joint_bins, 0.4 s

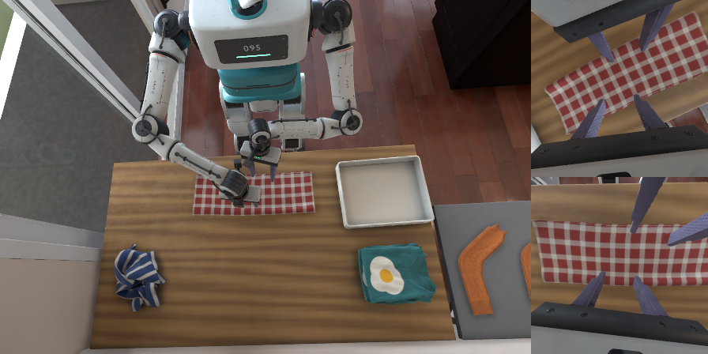R joints 74 18 -86 78 76 -86 -112, 508 -73 859, 0 -1 -100, 15 99 -1, 66. L joints 50 12 -70 107 41 -104 59, 408 -6 866, 23 -3 -97, -32 -95 -4, 67. Torso joints 398. Base. Camera 744 64 1899, -30 -6 -95, 3 100 -7

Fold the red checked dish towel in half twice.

129 112 128 104 130 130 98 139 118 100 125 115 101 117 184 139 128 128 128 128
